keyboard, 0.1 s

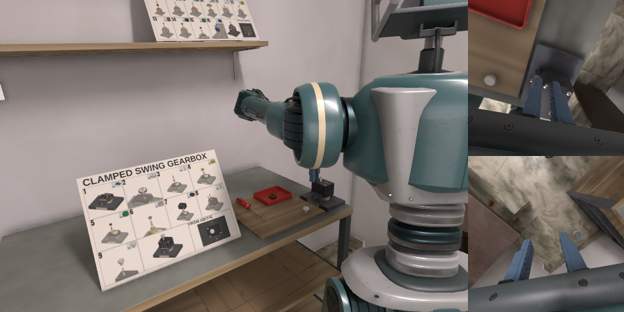R 617 351 912, 0 100 -1, -100 0 3, 40. L 289 433 1022, 0 100 1, 79 0 61, 13. Base. Camera 530, -2 30 95, 100 6 0

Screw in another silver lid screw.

L> q13
